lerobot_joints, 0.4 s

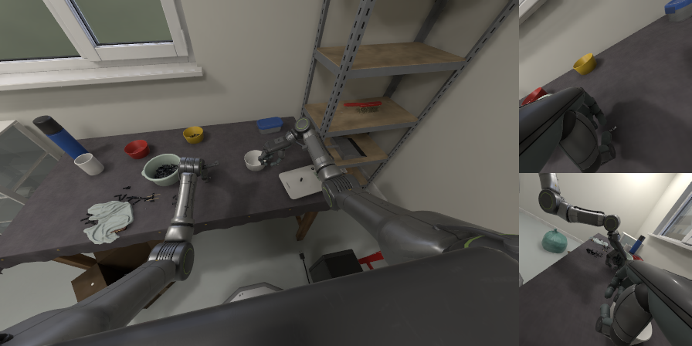R joints 42 16 60 69 -96 -71, 693 -167 95, -11 25 -96, 8 97 24, 4, tips 20 40 128, 21 72 129, 8 52 88, -12 48 78, -25 47 71. L joints 30 -4 80 -12 -72 24, 744 153 14, 2 -7 -100, -98 -22 0, 5, tips 21 -39 128, 21 -72 130, 8 -51 89, -12 -48 79, -26 -46 71. Torso joints 725. Camera 133 -15 729, 63 -12 -77, -19 -98 0
{"right_j1.pos": 42.1, "right_j2.pos": 16.2, "right_j3.pos": 59.7, "right_j4.pos": 68.8, "right_j5.pos": -95.9, "right_j6.pos": -71.2, "right_grip.pos": 4, "right_thumb_x.pos": 20.4, "right_thumb_y.pos": 40.0, "right_thumb_z.pos": 127.6, "right_index_x.pos": 21.4, "right_index_y.pos": 72.3, "right_index_z.pos": 129.4, "right_middle_x.pos": 7.8, "right_middle_y.pos": 52.0, "right_middle_z.pos": 88.3, "right_ring_x.pos": -11.5, "right_ring_y.pos": 47.7, "right_ring_z.pos": 78.3, "right_little_x.pos": -25.5, "right_little_y.pos": 46.8, "right_little_z.pos": 70.8, "left_j1.pos": 29.5, "left_j2.pos": -3.9, "left_j3.pos": 79.5, "left_j4.pos": -12.1, "left_j5.pos": -71.7, "left_j6.pos": 23.8, "left_grip.pos": 4, "left_thumb_x.pos": 20.7, "left_thumb_y.pos": -39.4, "left_thumb_z.pos": 128.2, "left_index_x.pos": 21.5, "left_index_y.pos": -72.3, "left_index_z.pos": 130.2, "left_middle_x.pos": 7.6, "left_middle_y.pos": -51.4, "left_middle_z.pos": 88.6, "left_ring_x.pos": -11.6, "left_ring_y.pos": -47.7, "left_ring_z.pos": 78.8, "left_little_x.pos": -25.6, "left_little_y.pos": -46.4, "left_little_z.pos": 71.4, "t1.pos": 725.0}

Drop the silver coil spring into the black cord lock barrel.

{"right_j1.pos": 42.1, "right_j2.pos": 16.2, "right_j3.pos": 59.7, "right_j4.pos": 68.8, "right_j5.pos": -95.9, "right_j6.pos": -71.2, "right_grip.pos": 4, "right_thumb_x.pos": 20.5, "right_thumb_y.pos": 39.8, "right_thumb_z.pos": 128.1, "right_index_x.pos": 21.4, "right_index_y.pos": 72.3, "right_index_z.pos": 129.4, "right_middle_x.pos": 6.9, "right_middle_y.pos": 52.0, "right_middle_z.pos": 87.8, "right_ring_x.pos": -11.5, "right_ring_y.pos": 47.6, "right_ring_z.pos": 78.2, "right_little_x.pos": -25.2, "right_little_y.pos": 46.9, "right_little_z.pos": 70.8, "left_j1.pos": 30.1, "left_j2.pos": -4.4, "left_j3.pos": 77.2, "left_j4.pos": -12.8, "left_j5.pos": -69.9, "left_j6.pos": 24.5, "left_grip.pos": 4, "left_thumb_x.pos": 20.7, "left_thumb_y.pos": -39.5, "left_thumb_z.pos": 128.3, "left_index_x.pos": 21.4, "left_index_y.pos": -72.3, "left_index_z.pos": 129.7, "left_middle_x.pos": 7.6, "left_middle_y.pos": -51.5, "left_middle_z.pos": 88.8, "left_ring_x.pos": -11.7, "left_ring_y.pos": -47.5, "left_ring_z.pos": 78.3, "left_little_x.pos": -25.2, "left_little_y.pos": -45.6, "left_little_z.pos": 70.9, "t1.pos": 725.0}
